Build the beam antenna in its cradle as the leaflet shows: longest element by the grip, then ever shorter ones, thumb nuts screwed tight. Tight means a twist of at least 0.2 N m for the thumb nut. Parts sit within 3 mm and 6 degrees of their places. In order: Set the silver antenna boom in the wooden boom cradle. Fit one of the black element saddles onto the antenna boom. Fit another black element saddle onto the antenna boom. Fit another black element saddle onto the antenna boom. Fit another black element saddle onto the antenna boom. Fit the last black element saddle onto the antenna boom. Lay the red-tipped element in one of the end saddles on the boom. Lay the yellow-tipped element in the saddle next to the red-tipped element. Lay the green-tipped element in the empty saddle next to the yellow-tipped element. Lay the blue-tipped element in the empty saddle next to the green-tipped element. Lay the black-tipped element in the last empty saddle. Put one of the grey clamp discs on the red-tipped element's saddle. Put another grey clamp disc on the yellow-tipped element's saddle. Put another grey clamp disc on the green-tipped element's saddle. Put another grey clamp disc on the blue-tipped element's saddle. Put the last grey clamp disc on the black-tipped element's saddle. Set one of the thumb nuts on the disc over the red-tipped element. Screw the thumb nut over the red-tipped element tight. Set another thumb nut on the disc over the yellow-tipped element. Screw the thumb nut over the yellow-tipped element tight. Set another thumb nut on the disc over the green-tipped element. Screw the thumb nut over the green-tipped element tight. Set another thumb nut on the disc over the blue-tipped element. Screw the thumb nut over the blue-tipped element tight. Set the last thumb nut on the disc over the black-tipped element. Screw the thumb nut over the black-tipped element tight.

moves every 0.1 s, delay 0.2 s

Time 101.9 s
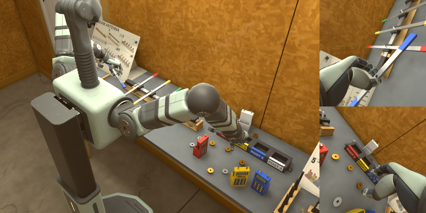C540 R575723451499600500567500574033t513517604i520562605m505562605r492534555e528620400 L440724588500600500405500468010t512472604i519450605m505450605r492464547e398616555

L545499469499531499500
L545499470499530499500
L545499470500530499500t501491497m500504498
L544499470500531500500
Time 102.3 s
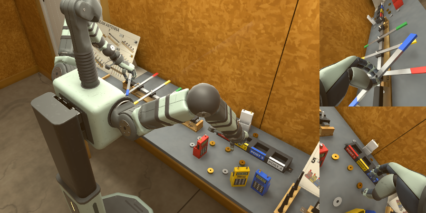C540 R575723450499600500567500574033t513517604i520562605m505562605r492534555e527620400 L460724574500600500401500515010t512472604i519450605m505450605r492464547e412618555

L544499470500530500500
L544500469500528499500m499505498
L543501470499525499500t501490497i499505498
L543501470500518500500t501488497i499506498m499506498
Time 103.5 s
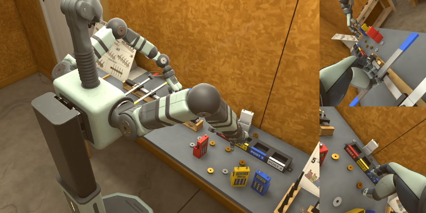C540 R575723450499600500567500574033t513517604i520562605m505562605r492534555e527620400 L519728535499600500431500572010t512472604i520450605m505450605r492464547e452635542

L502500498i499505498
hold
hold
hold
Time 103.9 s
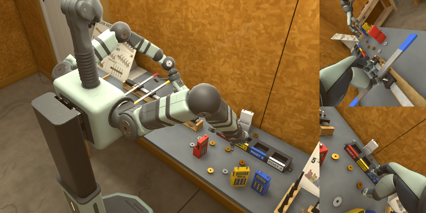C540 R575723450499600500567500574033t513517604i520562605m505562605r492534555e527620400 L522728532500600500431500572010t512472604i520450605m505450605r492464547e454637541

Lt501490497
L498499500t501489497
L497499501
hold
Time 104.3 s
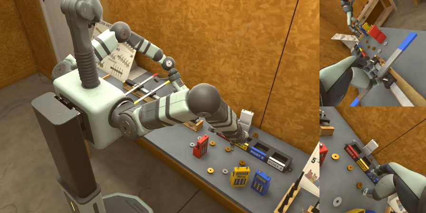C540 R575723450499600500567500574033t513517604i520562605m505562605r492534555e527620400 L522728532500600500431500572010t512472604i519450605m505450605r492464547e454637541

hold
hold
L499502499501498500500t501491498
L499505498503497500500
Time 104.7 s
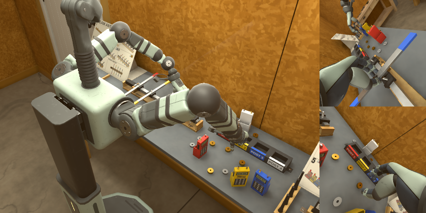C540 R575723450499600500567500574033t513517604i520562605m505562605r492534555e527620400 L522728533500600500431500572010t512472604i519450605m505450605r492464547e454637541

L498507498502498500500
L498508499t500491497m500504498
L498508500t500493497i500504499
L498507501t500494498i500503500m500503499
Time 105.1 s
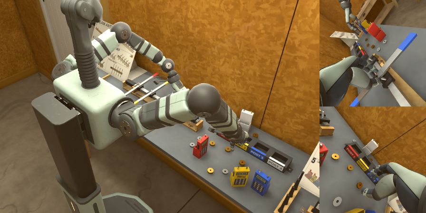C540 R575723450499600500567500574033t513517604i520562605m505562605r492534555e527620400 L522732532500600502428498570010t512473605i519450605m505450605r492464547e455637539

L498506500i500503499
L499507499t501490497i499504498m500504498
L499507499t501491497i499504498
L499507500t501490498i499504499m500505498
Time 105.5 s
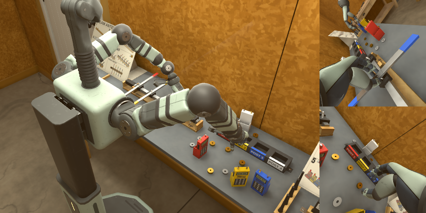C540 R575723450499600500567500574033t513517604i520562605m505562605r492534555e527620400 L522735532499600502428498570010t512473604i520450605m505450605r492464547e456640540

Lt501488497i499505499m500506498
L498501500t501487496i499507498m500506497
Lt501488496i499506498
Lt501491497i499505498m499505498
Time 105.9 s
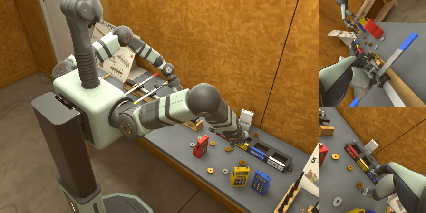C540 R575723450499600500567500574033t513517604i520562605m505562605r492534555e527620400 L522737532500600502428498570010t512472604i520450605m506450605r492464547e456641540

Lt501494498i500503499m499503499
L498500500t500498500i500501500m500501500
L498499500t500500501i500499500m501500500
Lt500501500m501499500
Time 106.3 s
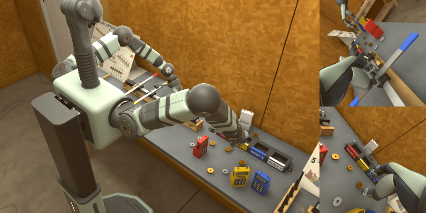C540 R575723450499600500567500574033t513517604i520562605m505562605r492534555e527620400 L522737532500600502428498570011t512473604i520450605m505450605r492464547e456641540

Li500499500
Lt500501499i500499500m500499499
Lt500503500i500497500m500497500
Lt500504500i500496500m500496500
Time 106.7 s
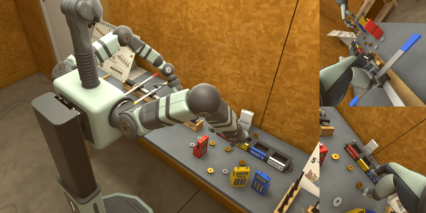C540 R575723450499600500567500574033t513517604i520562605m505562605r492534555e527620400 L522737532499600502428498570013t512474604i520449605m506448605r492464547e456641540

L499496500i500496500m500497500
L498487500i500497500
L495479502i500499500r500501503
L484480511500499499500t501500500m499499500r500502505
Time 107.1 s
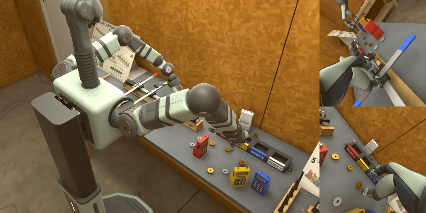C540 R575723450499600500567500574033t513517604i520562605m505562605r492534555e527620400 L522733533500600502429498570021t512478604i520444605m506445605r492464547e456639540

L471486520r500502506
L462491527500499500500r500501505
L458493531500498500500r500500504
L457493531
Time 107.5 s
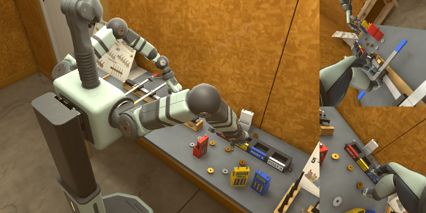C540 R575723450499600500567500574033t513517604i520562605m505562605r492534555e527620400 L509728542500600502427499569021t513478604i520444605m505444605r492466554e448631543

L457494530500498501500t500499500
L457495530500496501500t500496499m500501500
L457496530500493500500t500499500
L456498529500487500500t500497499e468492514
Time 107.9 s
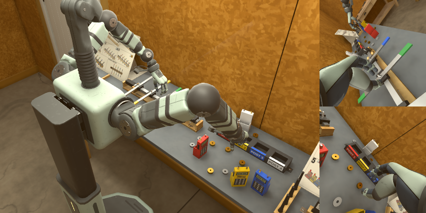C540 R575723450499600500567500574033t513517604i520562605m505562605r492534555e527620400 L492726555500600502425498566020t513477604i520444605m505444605r492466555e437626550

L456501528500480500500t500501500
L455503528500474500500
L454504528500470501500m500499501
L455505528500469500500
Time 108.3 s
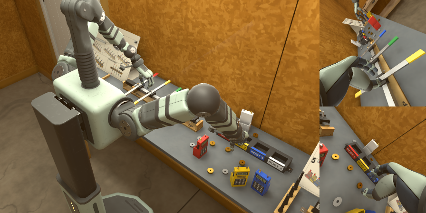C540 R575723450499600500567500574033t513517604i520562605m505562605r492534555e527620400 L471726569499600502407499536019t513476604i520444605m505445605r492466555e422621555

L456505528500469500500
L455505527500469500500
L455505528500469500500
L455505528500469500500
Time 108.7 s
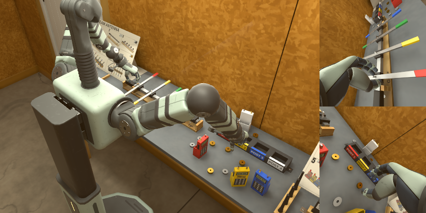C540 R575723450499600500567500574033t513517604i520562605m505562605r492534555e527620400 L454728580499600501400499494020t513476604i520444605m505444606r492466555e408620557

L456505527500470500500
L456505528500474500500
L457505530500479501500
L459505531500485500500
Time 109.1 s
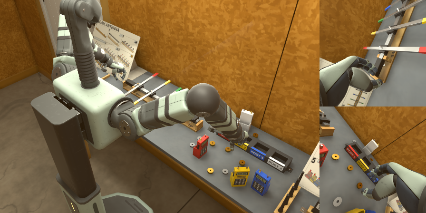C540 R575723450499600500567500574033t513517604i520562605m505562605r492534555e527620400 L432731595499600500415499448020t513476604i520444605m505444606r492466555e396620559

L460505532500490500500
L460506533500493500500
L460506534500495500500
L459506533501495500500
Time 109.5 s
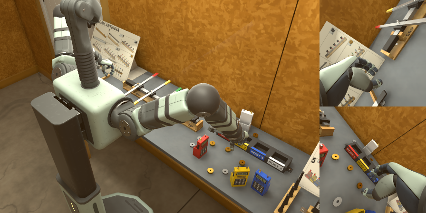C540 R575723450499600500567500574033t513517604i520562605m505562605r492534555e527620400 L416733608499600500423499436020t513476604i520444605m505444606r492466555e388625561

L460506533501495500500
L460506533500495500500
L462505532500495500500
L470504526501495499500
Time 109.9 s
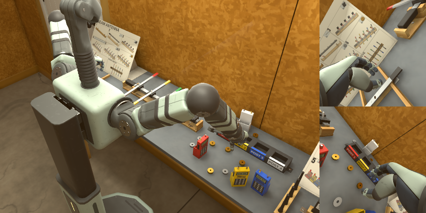C540 R575723451499600500567500574033t513517604i520562605m505562605r492534555e527620400 L399736623499600499428499431020t513476604i520444605m505444606r492466555e379635565

L478503518
L488501509500499500500
hold
hold
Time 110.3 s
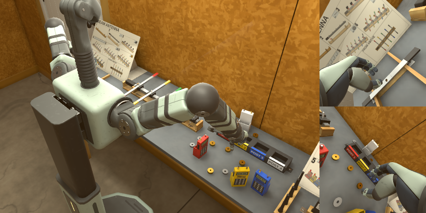C540 R575723451500600500567500574033t513517604i520562605m505562605r492534555e527620400 L389738632500600499431500427020t513476604i520444605m505444606r492466555e374642566

hold
hold
hold
L500499498
hold
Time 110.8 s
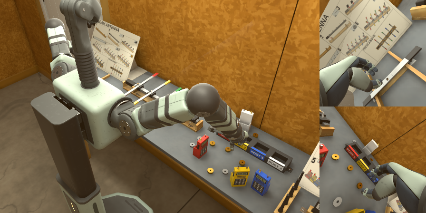C540 R575723451500600500567500574033t513517604i520562605m505562605r492534555e527620400 L389738632500600499431500427020t513476604i520444605m505444606r492466555e374642566

hold
hold
L500509498501499500500
L500520498
L500522498
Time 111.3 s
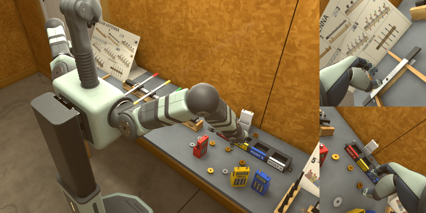C540 R575723451500600500567500574033t513517604i520562605m505562605r492534555e527620400 L389738632500600500431500427020t513476604i520444605m505444606r492466555e374643566

L500518499
L499514499
L500510499
L500505498
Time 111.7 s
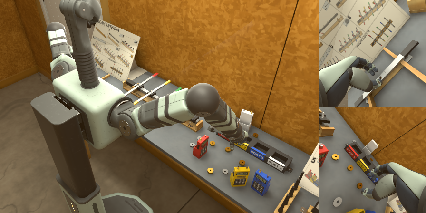C540 R575723451500600500567500574033t513517604i520562605m505562605r492534555e527620400 L389748632500600500432500427020t513476604i520444605m505444606r492466555e373650568

Lm500503500
Lt500496501i500503501m500506500
L500500499
Lt500496500i500505500
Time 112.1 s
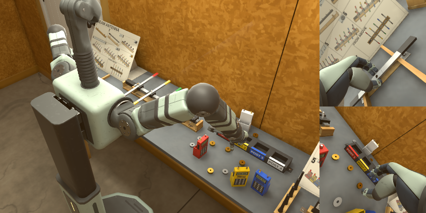C540 R575723451500600500567500574033t513517604i520562605m505562605r492534555e527620400 L389750631500600500432500427019t513477604i520444605m505445606r492466555e373651568

Lt500496499i500503499m500503499
Lt501493498i500504499m500505498r500500499
Lt501490497i499504499m500506498r500500497
Lm500506498
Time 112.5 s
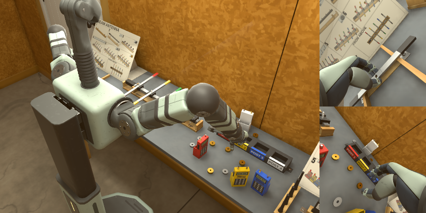C540 R575723451500600500567500574033t513517604i520562605m505562605r492534555e527620400 L389750631500600500432500427012t513473605i520449605m505449606r492466555e373651569

Li499504499
L500497499t500492498r500500498
L500487499t500493498i500503499r500500498
L501477498t500494498m499504498r500500498
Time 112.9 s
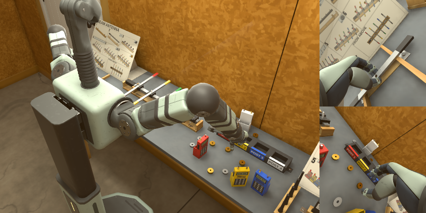C540 R575723451500600500567500574033t513517604i520562605m505562605r492534555e527620400 L389750631500600500432500427010t513472604i519449605m506450606r492466552e373651568

L507473494t500495498i500502499r500500498
L515474487t500495499m500503499r500499499e507472493
L527477479m500503499e513468492
L536481471t500491498i500503499m500504498r500499499e520467492
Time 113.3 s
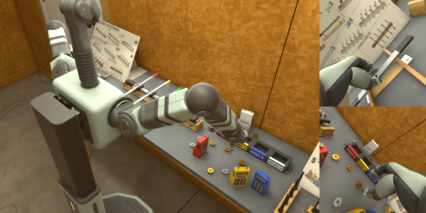C540 R575723451500600500567500574033t513517604i520562605m505562605r492534555e527620400 L391741630500600500432500427011t513473604i520449605m505451605r492466550e375641566

L541483468m500505498e523468490
L541483468t500492498r500499498e523472489
L541482468t500493498m500504498e523473487
L541483468500501500500t500494498i500502499r499500500e523476487
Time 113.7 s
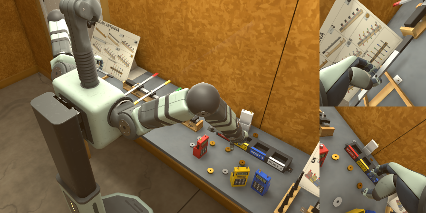C540 R575723451500600500567500574033t513517604i520562605m505562605r492534555e528620400 L408733618500600501432500427010t513473605i520450605m505450606r492465549e384626561

L541486468500505500500t499495499i500501500m499504499r500501501
L542488467500509500500r500501502
L542493467499515500500t500494499i499502500
L542497467499521500500
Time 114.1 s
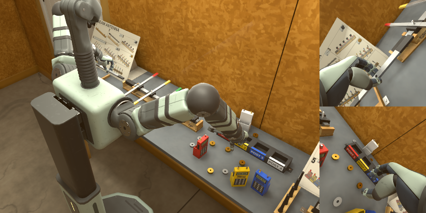C540 R575723450500600500567500574033t513517604i520562605m505562605r492534555e527620400 L428726601500600501427500432011t513473605i520449605m505450606r492465549e394617556

L542499468500525500500t500496498i500501499m500503498
L542499468500526500500t500497499r500500501
L543499467499527499500i500501500m500502499r500500502
L542500467499527499500t500495499r500501502
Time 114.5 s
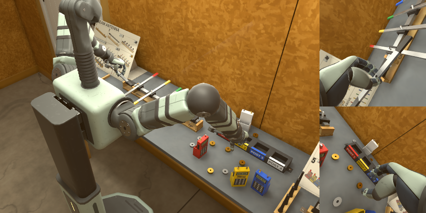C540 R575723451499600500567500574033t513517604i520562605m505562605r492534555e527620400 L448725587499600501408500462011t513473605i520449605m505451605r492465550e404616554

L542499467500526500500t500491497i499503499m500504498r500500501
L543499467500526500500t500492498r500500498
L543500467500526499500t500494498
L541500467500526499500t500493498
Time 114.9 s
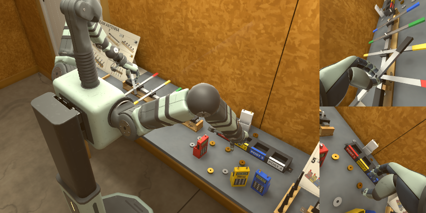C540 R575723450499600500567500574033t513517604i520562605m505562605r492534555e527620400 L465725574499600501400499497010t513473604i520449605m505450606r492465552e416617553

L542499467499527500500t500492498i500504499m500505498r500499499
L542499468499526500500t500490497m500506498r500499498
L542500468500526500500
L542500468500525499500
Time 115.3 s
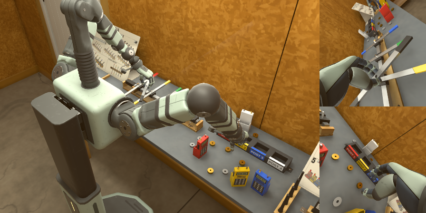C540 R575723450499600500567500574033t513517604i520562605m505562605r492534555e527620400 L487725557499600500409499542010t513473604i520450605m505451605r492464549e430621551

L541500468500520499500t500491498m500505498
L541501468500515500500t500492498i499503499
L541502467500509500500t500493498
L541503468t500494498i499502499m499504498
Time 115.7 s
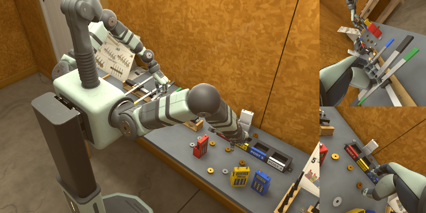C540 R575723450499600500567500574033t513517604i520562605m505562605r492534555e527620400 L506726543499600501427499568010t513473605i520450605m506451606r492464548e444628545

L542503468500501499500t500495499i500501500r500500501
L542504468m500503499r500501502
L541504468t500493499i500502500m500504499
L540504469
